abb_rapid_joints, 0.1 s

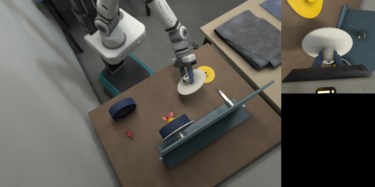R joints -17 22 121 -96 34 13, 629 46 933, 68 -37 -63, 71 14 69, 36. Torso joints 420. Camera 804 -323 1729, -34 18 -92, 69 71 -12
MoveAbsJ [-17.2,22.0,121.4,-96.4,34.3,12.9], vmax, fine, tool0;
g_MoveTo 36.2;
Set_torso [420.5];

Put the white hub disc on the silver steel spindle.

MoveAbsJ [-18.7,23.2,120.2,-98.5,37.9,24.6], vmax, fine, tool0;
g_MoveTo 0.4;
